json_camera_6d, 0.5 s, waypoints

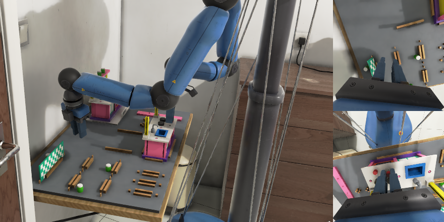R 13 32 1536, -7 91 40, -18 39 -90, 13. L -316 77 1378, 2 82 57, 81 32 -49, 22. Base. Camera 1536, 7 -91 -40
{"right": {"position": [0.013, 0.032, 1.536], "rotation": [0.981, 0.138, -0.136, -0.180, 0.386, -0.905], "gripper": 0.013}, "left": {"position": [-0.316, 0.077, 1.378], "rotation": [0.584, -0.472, 0.660, 0.811, 0.323, -0.487], "gripper": 0.022}, "base": [0.000, 0.000, 0.000]}

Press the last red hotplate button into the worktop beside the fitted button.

{"right": {"position": [0.013, 0.038, 1.538], "rotation": [0.981, 0.137, -0.137, -0.180, 0.384, -0.906], "gripper": 0.000}, "left": {"position": [-0.380, 0.084, 1.361], "rotation": [0.261, -0.603, 0.754, 0.965, 0.175, -0.194], "gripper": 0.022}, "base": [0.000, 0.000, 0.000]}
